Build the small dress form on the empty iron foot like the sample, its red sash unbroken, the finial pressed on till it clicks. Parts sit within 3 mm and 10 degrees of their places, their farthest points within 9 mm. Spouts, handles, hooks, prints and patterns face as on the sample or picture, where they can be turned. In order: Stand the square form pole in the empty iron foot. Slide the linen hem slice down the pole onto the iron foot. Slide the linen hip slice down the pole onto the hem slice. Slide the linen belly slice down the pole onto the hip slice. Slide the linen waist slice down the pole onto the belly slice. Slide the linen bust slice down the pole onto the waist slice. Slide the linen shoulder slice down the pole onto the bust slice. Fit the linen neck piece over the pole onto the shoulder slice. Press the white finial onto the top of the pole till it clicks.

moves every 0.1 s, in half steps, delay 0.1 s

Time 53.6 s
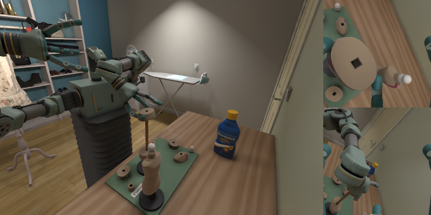C524 R425509390582507557558480421142t500418647i571541647m429541647e351569365 L481574399569571486562432460107t500584646i568462645m480488647e468528473

L500536504
L500556504
L500576504
L499592505
L499596505
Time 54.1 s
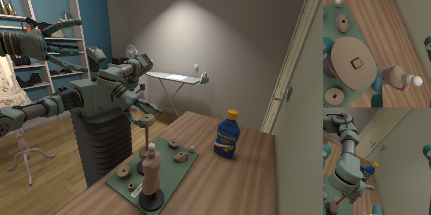C524 R425509390582507557557480421142t500418647i571541647m429541647e351569365 L481587399569571486562432460107t500584646i568462645m480488647e472534470

L499596505500502500500
L500596504
L499596505
L499594505
L500586507498500501500
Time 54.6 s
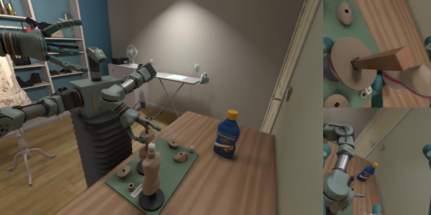C524 R425509390582507557557480421142t500418647i571541647m429541647e351569365 L481607399569571485562432460107t500584646i568462645m480488647e476546466

L500576504
L500552504
L500530504
hold
L500502504
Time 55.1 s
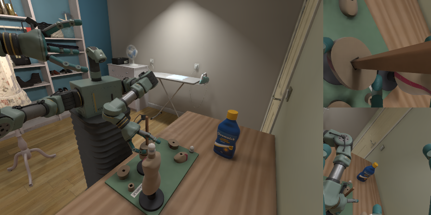C524 R425509390582507557557480421142t500418647i571541647m429541647e351569365 L481620400569571485562432460107t500584646i568462645m480488647e478553463

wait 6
L500496504
hold
hold
Lt500501500i502499500m495497499
Li501500501m496498499
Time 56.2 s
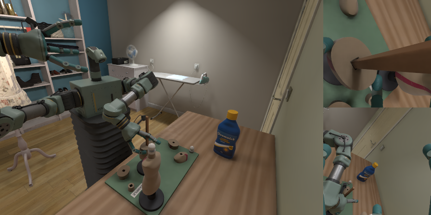C524 R425509390582507557557480421142t500418647i571541647m429541647e351569365 L481620400568571485562432460108t500584646i568461645m479488647e478553463

Li500500501m496498499
L500498504i501500500m495497499
Li503498499m494496501
Lt500499500m496497501
Li501498500
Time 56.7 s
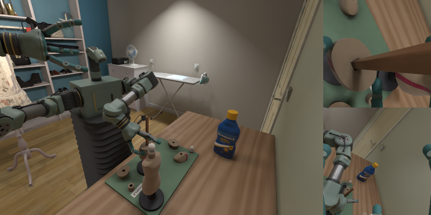C524 R425509390582507557557480421142t500418647i571541647m429541647e351569365 L481620400569571485562432460117t500584646i572459645m471483646e478553463

Lm499500501
hold
Li500500501m499500500
Lt500499501
hold
Lt500499500i501499500
L498496504
L488488507
L474478511
L454464513e477482492
